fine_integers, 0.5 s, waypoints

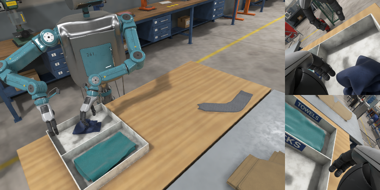R 449 -342 931, 0 0 -100, 100 0 0, 59, tips 15 10 125, 21 84 126, 4 84 125. L 410 -165 889, 0 0 -100, -68 73 0, 66, tips 15 -6 125, 21 -87 125, 4 -89 125. Base. Camera 1301 -170 1594, -77 29 -57, 41 91 -8
44921,-34182,93077,-22182,-22243,-12,5947,1504,967,12461,2137,8396,12559,390,8432,12532,40959,-16471,88881,11520,-29189,-32,6648,1536,-621,12460,2065,-8676,12533,380,-8863,12509,0,0,0

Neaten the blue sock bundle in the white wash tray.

44899,-34177,93099,-22111,-22183,108,5977,1508,918,12460,2135,8436,12559,394,8395,12535,41488,-15447,89017,5701,-30911,-34,5912,1539,-985,12462,2065,-8396,12540,382,-8382,12512,5,-59,1
